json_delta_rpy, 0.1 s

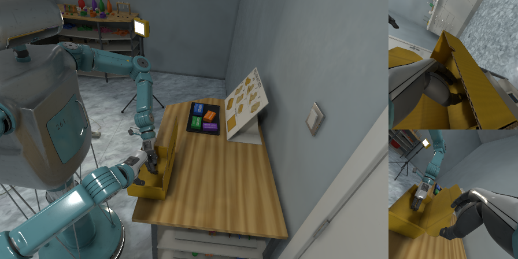R 448 -154 231, 28 37 -89, 21 88 43, 60, tips 15 10 125, 21 85 125, 4 85 126. L 430 55 18, 32 2 -95, -14 99 -3, 32, tips 14 -23 124, 20 -69 124, 4 -72 125. Base. Camera 582 -654 818, 1 79 -62, 99 7 9

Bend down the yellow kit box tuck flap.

{"right": {"position": {"x": 6.7, "y": 4.0, "z": 5.7}, "rotation": {"roll": 3.0, "pitch": 1.5, "yaw": -2.5}, "grip": 0.62}, "left": {"grip": 0.35}}
